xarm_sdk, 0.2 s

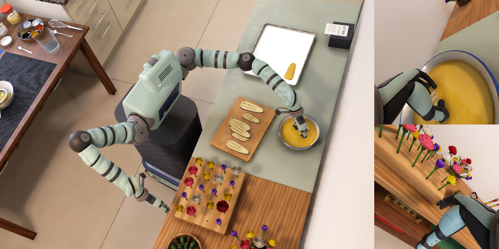R 339 -452 57, -5 0 -100, 100 0 -5, 81, tips 13 -10 103, 18 89 104, 3 90 105. L 747 190 23, 0 0 -100, -87 50 0, 18, tips 14 -17 91, 14 -60 92, 5 -37 55. Base. Camera 962 -657 1672, -39 33 -86, 84 51 -18
right.set_servo_cartesian([338.9, -452.1, 57.0, -177.4, -0.3, 90.0])
right.set_gripper_position(850)
right.move_thumb(12.6, -10.3, 103.3)
right.move_index(17.8, 89.0, 104.3)
right.move_middle(3.4, 89.6, 105.3)
left.set_servo_cartesian([747.0, 189.9, 22.9, -180.0, -0.1, -119.7])
left.set_gripper_position(194)
left.move_thumb(13.6, -17.2, 90.8)
left.move_index(14.2, -59.5, 92.0)
left.move_middle(5.3, -36.9, 54.9)
base.move(0.0, 0.0, 0.0)

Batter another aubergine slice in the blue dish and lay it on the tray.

right.set_servo_cartesian([338.5, -451.9, 57.3, -177.4, -0.3, 90.0])
left.set_servo_cartesian([746.8, 190.0, 7.2, -179.8, 0.0, -119.7])
left.set_gripper_position(37)
left.move_thumb(13.6, -20.3, 89.6)
left.move_index(14.9, -54.6, 90.5)
left.move_middle(5.3, -36.9, 55.4)
